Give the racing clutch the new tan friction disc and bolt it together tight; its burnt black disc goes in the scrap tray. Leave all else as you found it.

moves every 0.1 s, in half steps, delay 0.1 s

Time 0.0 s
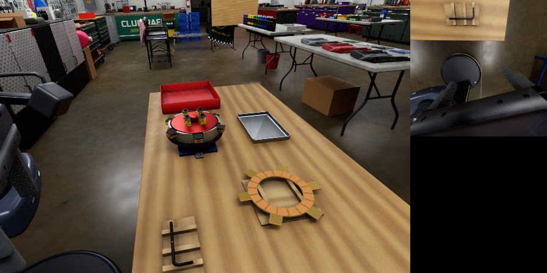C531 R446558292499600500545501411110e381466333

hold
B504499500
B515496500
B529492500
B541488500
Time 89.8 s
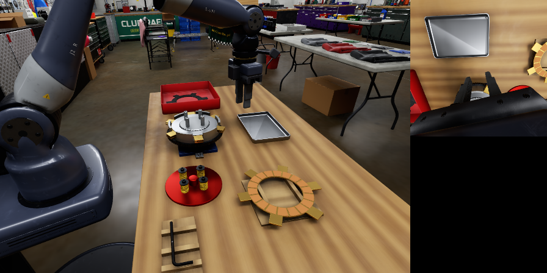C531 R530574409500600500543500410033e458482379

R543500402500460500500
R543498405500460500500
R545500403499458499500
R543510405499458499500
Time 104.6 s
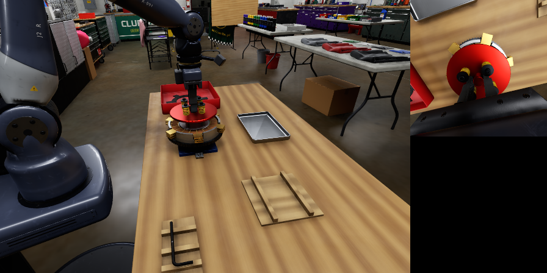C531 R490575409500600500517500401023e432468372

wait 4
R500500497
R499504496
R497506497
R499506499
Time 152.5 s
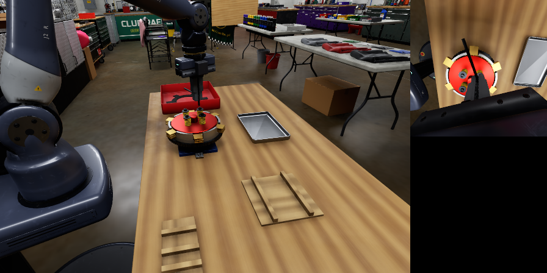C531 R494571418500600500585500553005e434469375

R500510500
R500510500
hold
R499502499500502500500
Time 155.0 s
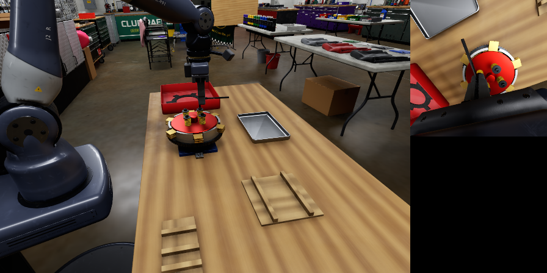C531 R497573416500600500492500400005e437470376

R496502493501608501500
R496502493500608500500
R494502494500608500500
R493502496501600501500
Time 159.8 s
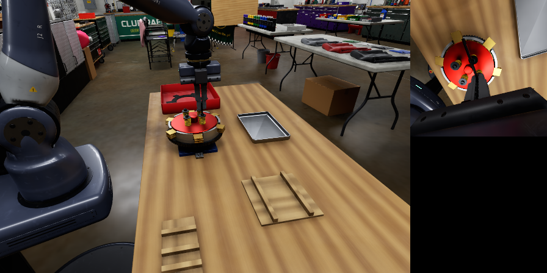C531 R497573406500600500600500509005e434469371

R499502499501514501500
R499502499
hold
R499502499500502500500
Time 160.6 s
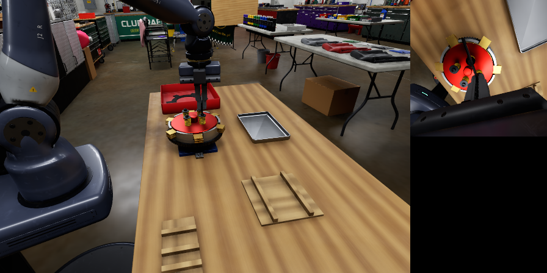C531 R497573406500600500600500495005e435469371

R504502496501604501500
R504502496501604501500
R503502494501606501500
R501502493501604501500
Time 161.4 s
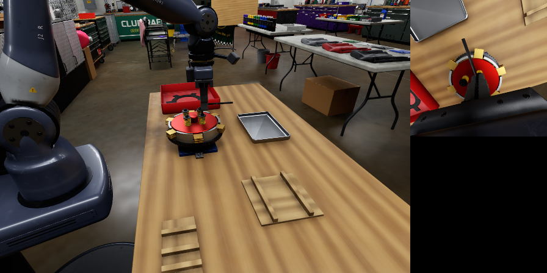C531 R499573404500600500496500400005e436469371

R496502493500606500500
R494502494500606500500
R494502494501606501500
R493502496501606501500
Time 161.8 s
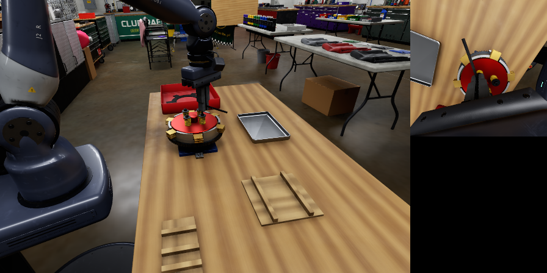C531 R498573403501600500426500433005e435469370

R493502496501606501500
R493502499501600501500
R496502499501564501500
hold
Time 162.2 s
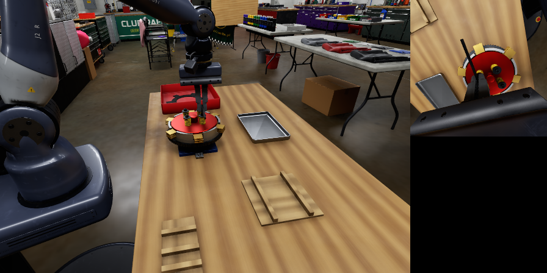C531 R497573403500600500400500498005e434468370

R499502499
hold
R499502499501502499500
R499500499501490499500
R500498500500480500500
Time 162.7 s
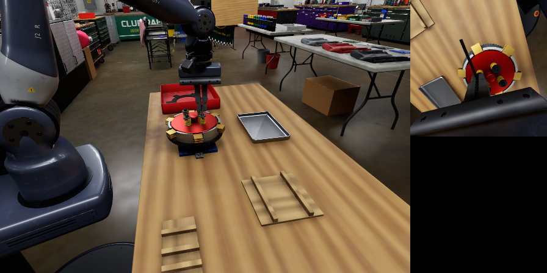C531 R497573403500600500400500501005e434468370

R499492499500484500500
R499484499500486500500
R499482501500454500500
R499484507500414500500
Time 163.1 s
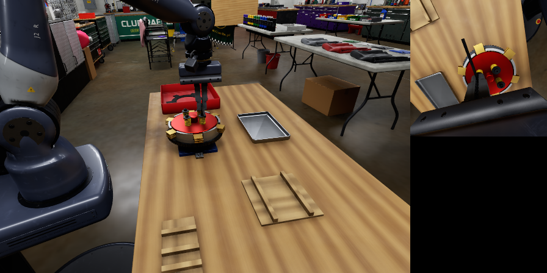C531 R497571403500600500401500489005e433468370

R494490511500396500500
R492496514500392500500
R487498516500392500500
R486500517500392500500
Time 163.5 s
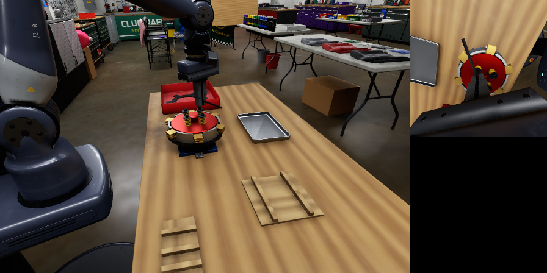C531 R496569405500600500432500426005e432468370

R486500517500392500500
R485500519500392500500
R482500519500390500500
R482500516500392500500
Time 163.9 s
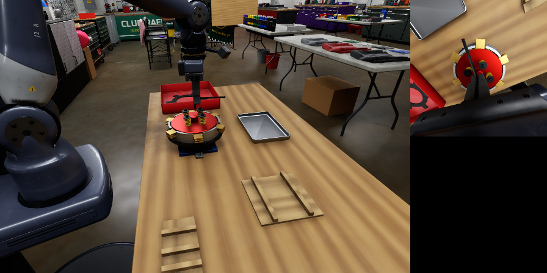C531 R493570409500600500508500400005e431468371

R480500517501392499500
R479500516501392499500
R477500514499394499500
R479500513499394499500
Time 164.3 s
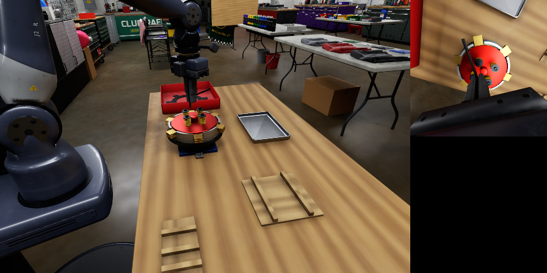C531 R488570413500600500579500439005e429467371

R479500513500392500500
R477500511500392500500
R479500510500398500500
R482498507500412500500
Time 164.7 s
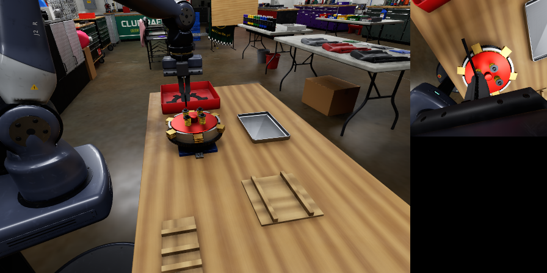C531 R484570416500600500599500515005e427467372

R489498503500442500500
R494500500500470500500
R497500500500490500500
R499500499
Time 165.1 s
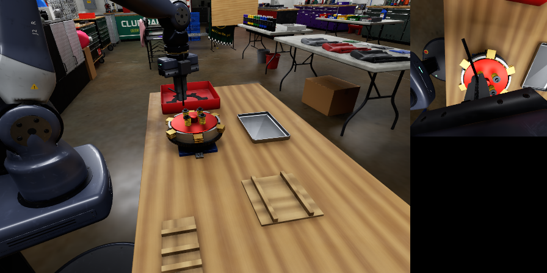C531 R481570417500600500582500558005e426466372

hold
hold
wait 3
R504502490
R511506483
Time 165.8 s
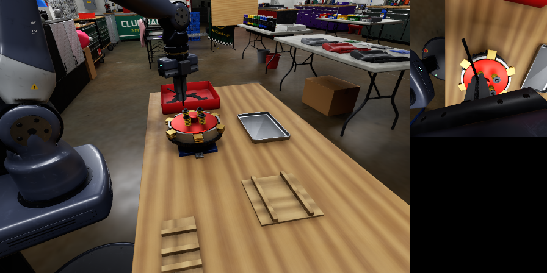C531 R481570417500600500581500559005e426466372

R508510489
R503510497
R500508500
R499508499501498499500
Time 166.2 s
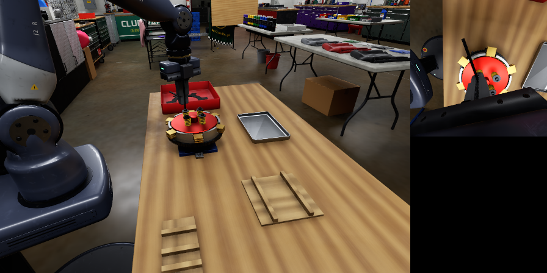C531 R482572415500600500581501559005e427467372

R499506499
R499502499500504500500
R500502500499520501500
R501502499501534501500
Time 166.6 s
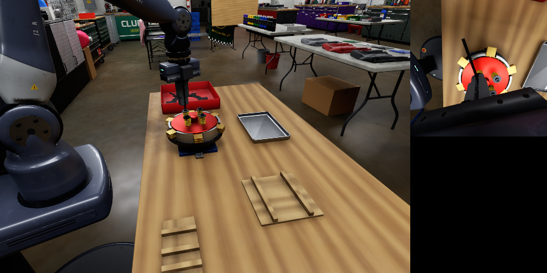C531 R482573415500600500582500557005e427467372

R501502499501528501500
R500502500500514500500
hold
R499502499500502500500
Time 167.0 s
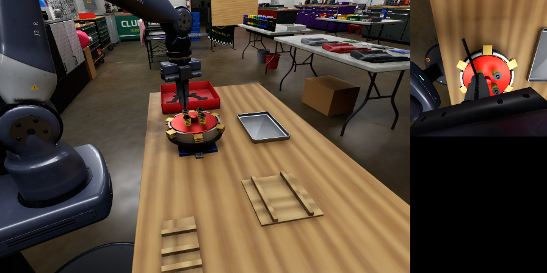C531 R483573416500600500591500543005e428467372

hold
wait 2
R503502500501546501500
R506502500501592501500
R506502500500608500500
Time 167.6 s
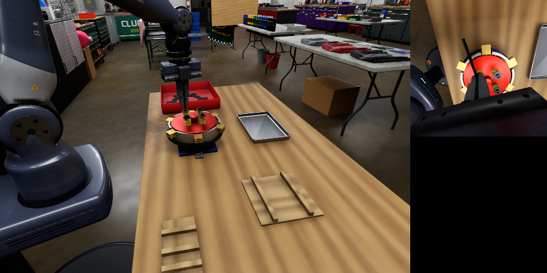C531 R483573416500600500596500529005e428467372

R506502497500610500500
R506502497501608501500
R504502496501610501500
R503502494500608500500
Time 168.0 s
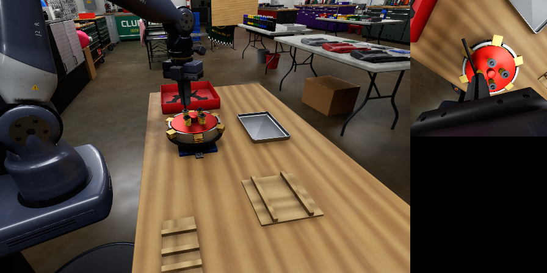C531 R484573416500600500587500450005e429467373

R504502493500610500500
R501502493501610501500
R500502492503608500500
R499502493503610500500
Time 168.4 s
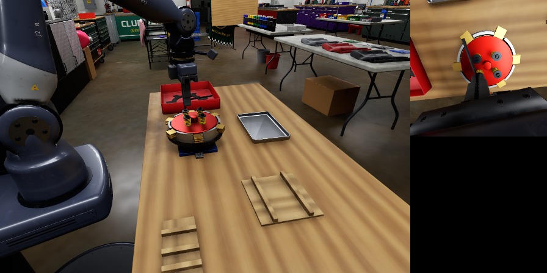C531 R485573414500600500523500403005e429467372

R497502492501610501500
R496502493500612503500
R494502494500610500500
R494502494500608500500
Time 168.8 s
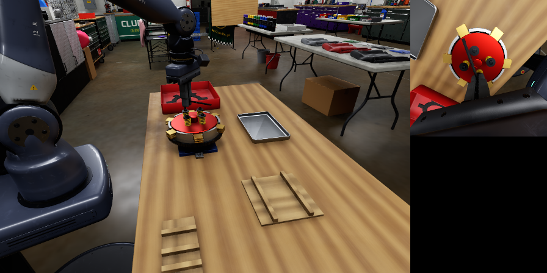C531 R485573413500600500443500418005e429467372

R493502496501602501500
R494502497501564501500
hold
hold
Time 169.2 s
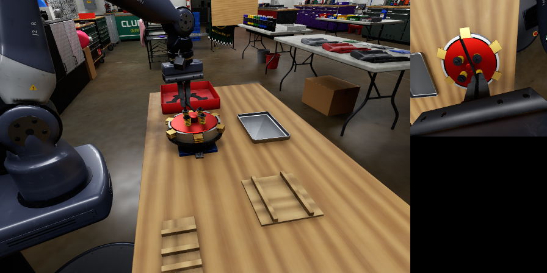C531 R484573412500600500405500469005e428467371

hold
R499500499500490500500
R500498500500478500500
R500492500501484499500
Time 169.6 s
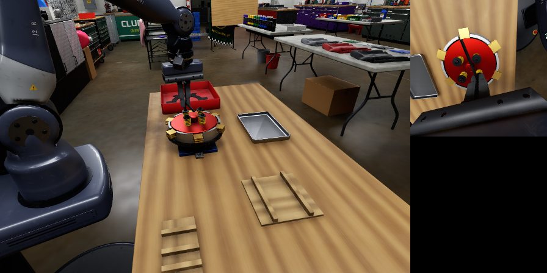C531 R484573412500600499406500467005e428467371

R500486500503488500500
R503488500500460500500
R504496501500428500500
R503500503500410500500
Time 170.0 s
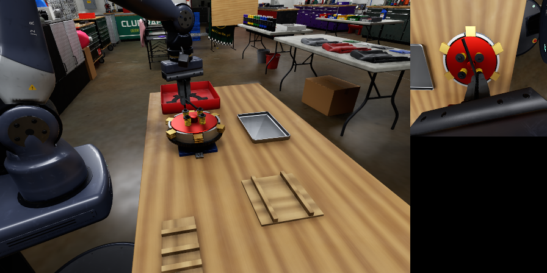C531 R484571412500600500414500450005e427467370

R503500503500408500500
R503498503499408499500
R503500503499416499500
R500504503500446500500
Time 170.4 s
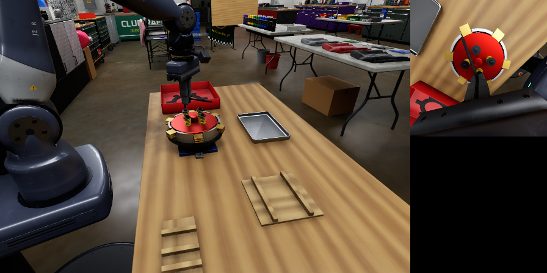C531 R485571413500600500465500406005e428467371

R500508500
R499510499
R500510497
R500506497501508507500
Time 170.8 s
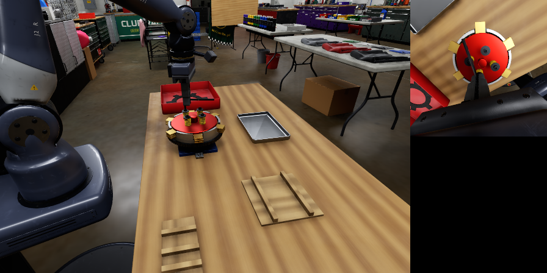C531 R485573414500600500488500401005e429467372

R500504497503516511512
R500502497500512508500
R500502497500506503500
R501500499
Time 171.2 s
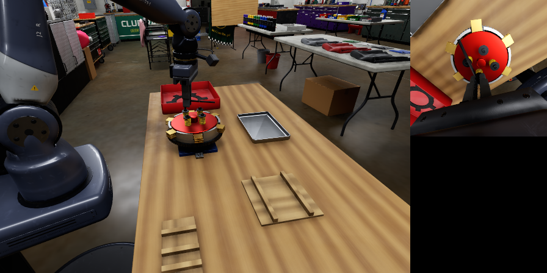C531 R485573414494600501481500402013e431468373

R500496500503500500500
R500484500513498504500
R500472497524498507500
R501468496535496510500
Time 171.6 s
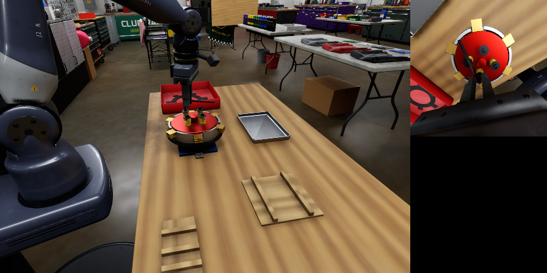C531 R485572414493600505481504402017e431468372

R503470494545496508500
R511480489548498505500
R518490484548502502500
R522496483547504498500
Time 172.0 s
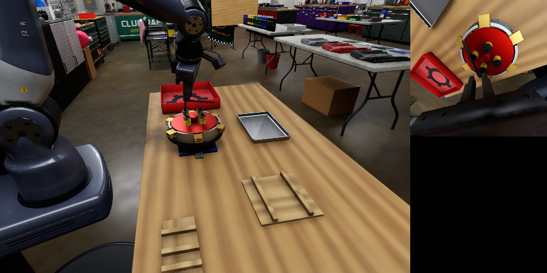C531 R487566413487593535482533407017e429466365

R524496481545506494500
R524498481544510490500
R522498483541512487500
R521500484539514483500
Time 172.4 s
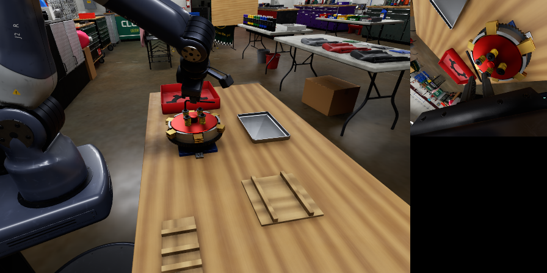C531 R492566409492575566479563425017e433467360

R521504487534516480500
R516510496527514481500
R509512503518510487500
R501510504513506493500
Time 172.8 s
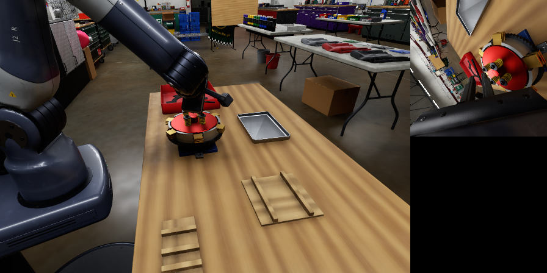C531 R496567407509555583482583447017e438468357

R500504503
hold
hold
hold
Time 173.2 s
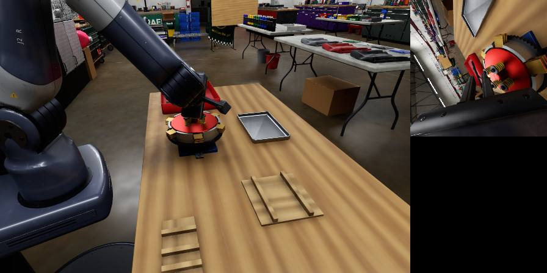C531 R497568407513550586483586452017e441469356

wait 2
R500506517500490500500
R502512533500480500500
R503512534501484501500
R502510524501492501500
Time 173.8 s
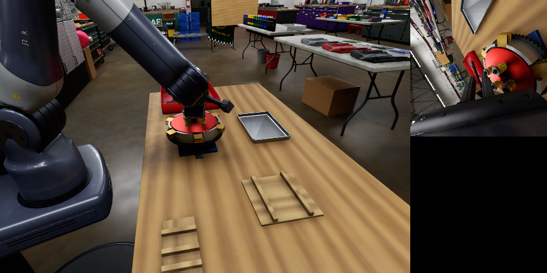C531 R497569411507550586487586451017e444471358

R499506513500496500500
hold
hold
R499498499500500500484
